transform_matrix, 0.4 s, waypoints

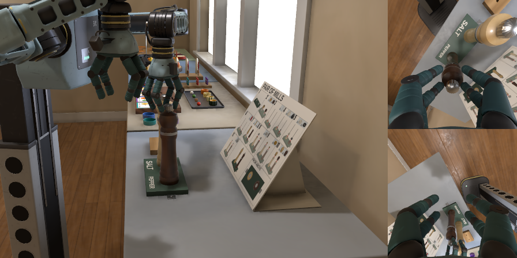R 314 -361 342, 0 0 -100, -98 21 0, 48, tips 18 -32 131, 19 32 131, -19 32 131, -19 -32 131. L 362 -101 249, 0 0 -100, 60 80 0, 32, tips 19 24 131, 19 -24 131, -19 -24 131, -19 24 131. Base. Camera 572 -1211 542, -10 95 -31, 99 11 1
right matrix: -0.214 -0.977 0.000 0.314 -0.977 0.214 0.003 -0.361 -0.003 0.001 -1.000 0.342; gripper: 0.048; thumb: 0.018 -0.032 0.131; index: 0.019 0.032 0.131; middle: -0.019 0.032 0.131; ring: -0.019 -0.032 0.131
left matrix: -0.797 0.605 0.000 0.362 0.605 0.797 0.004 -0.101 0.003 0.003 -1.000 0.249; gripper: 0.032; thumb: 0.019 0.024 0.131; index: 0.019 -0.024 0.131; middle: -0.019 -0.024 0.131; ring: -0.019 0.024 0.131
base: 0.000 0.000 0.000

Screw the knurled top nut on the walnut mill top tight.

right matrix: -0.214 -0.977 0.001 0.314 -0.977 0.214 0.000 -0.361 0.000 -0.001 -1.000 0.342; thumb: 0.019 -0.032 0.130
left matrix: -0.935 0.353 -0.002 0.361 0.353 0.935 0.005 -0.105 0.004 0.004 -1.000 0.249; thumb: 0.019 0.023 0.131
